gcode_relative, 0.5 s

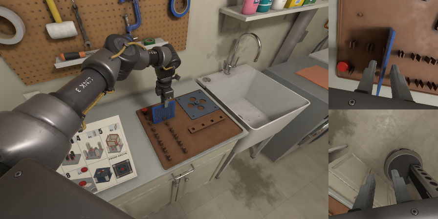R 341 -392 1197, 0 0 -100, -94 -33 0, 30. L 672 284 1017, -1 1 -100, -63 -77 0, 26. Base. Head 25 46. Camera 124 32 1590, 63 29 -72, 42 -91 0

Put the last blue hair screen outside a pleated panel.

T2 G91 G1 X-0.1 Y0.1 Z-0.4 A0.0 B0.0 C0.0 S0.0
